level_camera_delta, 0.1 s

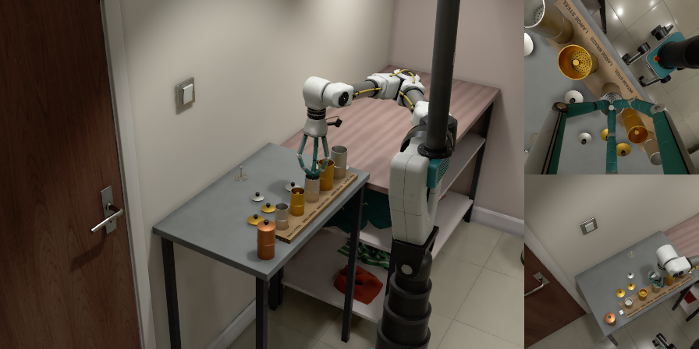R 175 1099 1885, -1 100 -4, -18 -4 -98, 6, tips 0 -10 198, 8 5 199, -8 5 198. Base. Camera 1223, 0 51 86, 100 0 0

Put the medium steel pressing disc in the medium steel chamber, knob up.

R500507500499500500494t500513495i483490492m517490492 B500500500
